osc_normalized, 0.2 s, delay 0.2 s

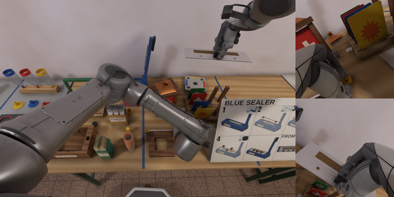R 572 -236 383, 0 0 -100, 100 -9 0, 7, tips 17 38 134, 26 62 135, 7 62 135, -11 47 60. L 462 -160 7, 22 -14 -97, -97 -10 -21, 7, tips 17 -34 122, 18 -67 124, 7 -47 80, -11 -43 71. Base. Head 2 50. Camera 132 0 654, 64 3 -77, 4 -100 0

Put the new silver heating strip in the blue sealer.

[0.000, 0.000, 0.000, 0.000, 0.000, 0.000, 1.00, 0.000, 0.000, 0.000, 0.000, 0.000, 0.000, 0.000, 0.000, 0.000, 0.000, 0.000, 0.000, 0.000, 0.000, 0.000, 0.000, 0.000, 0.000, 1.00, -0.002, -0.001, -0.011, -0.001, 0.001, -0.013, 0.000, 0.000, -0.007, 0.000, 0.000, -0.007, 0.000, 0.000, 0.000, 0.000, 0.000]
